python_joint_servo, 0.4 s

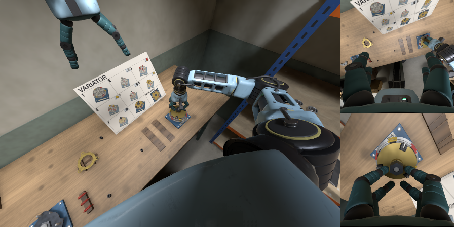R joints 53 58 -66 110 -115 88 160, 454 -257 91, 7 -4 -100, 38 93 -1, 31, tips 18 -25 131, 19 23 131, -19 14 128, -19 -13 128. L joints 137 1 -115 59 -39 98 -39, 473 -4 454, 0 0 -100, 0 -100 0, 112, tips 19 66 131, 19 -66 131, -19 -66 131, -19 66 131. Torso joints 782. Base. Camera 117 -34 619, 49 -25 -83, -45 -89 0
right.servo_j([0.926, 1.010, -1.149, 1.914, -2.010, 1.530, 2.797])
right.gripper.move(0.031)
right.move_thumb(0.018, -0.025, 0.131)
right.move_index(0.019, 0.023, 0.131)
right.move_middle(-0.019, 0.014, 0.128)
right.move_ring(-0.019, -0.013, 0.128)
left.servo_j([2.387, 0.023, -2.005, 1.032, -0.689, 1.711, -0.685])
left.gripper.move(0.112)
left.move_thumb(0.019, 0.066, 0.131)
left.move_index(0.019, -0.066, 0.131)
left.move_middle(-0.019, -0.066, 0.131)
left.move_ring(-0.019, 0.066, 0.131)
torso.move(0.782)
base.move(0.000, 0.000, 0.000)

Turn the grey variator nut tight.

right.servo_j([0.970, 1.022, -1.203, 1.916, -1.930, 1.451, 1.764])
right.gripper.move(0.034)
right.move_index(0.019, 0.025, 0.131)
right.move_middle(-0.019, 0.025, 0.131)
right.move_ring(-0.019, -0.024, 0.131)
